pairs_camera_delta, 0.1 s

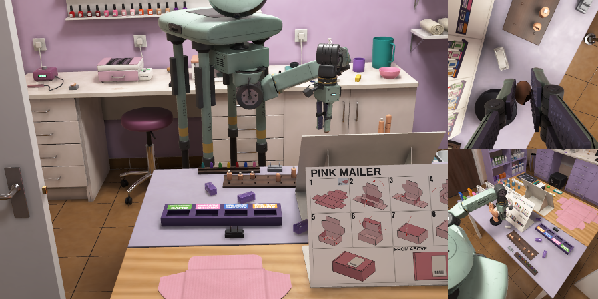R 347 -83 1819, 3 92 38, -33 -35 88, 17. Base. Camera 830, -4 -92 -38

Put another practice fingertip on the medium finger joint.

position x=+43 y=-23 z=-16 rotation rx=+0.0 ry=+0.1 rz=-0.5 grip=-17 | base forward=+0 left=+0 turn_left=+0.0
